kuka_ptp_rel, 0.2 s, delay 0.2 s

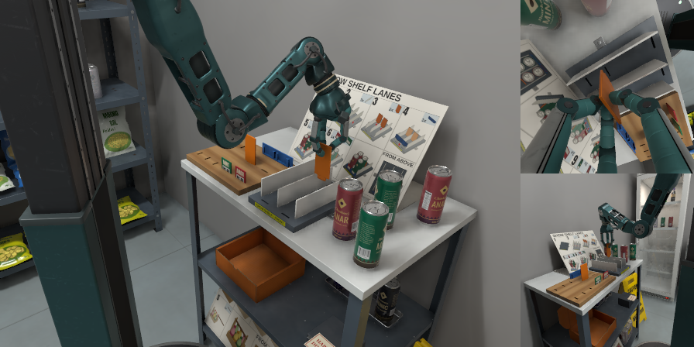R joints -33 17 107 -34 -101 -135, 449 167 160, -2 -2 -100, -90 44 2, 0, tips 0 -5 151, 9 5 152, -5 3 151. Torso joints 833. Base. Camera 190 -748 600, 9 87 -48, 100 -9 2

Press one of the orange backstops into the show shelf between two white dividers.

PTP_REL {A1 1.05, A2 -1.03, A3 -1.07, A4 1.89, A5 2.01, A6 1.66}
GRIP(56.0)
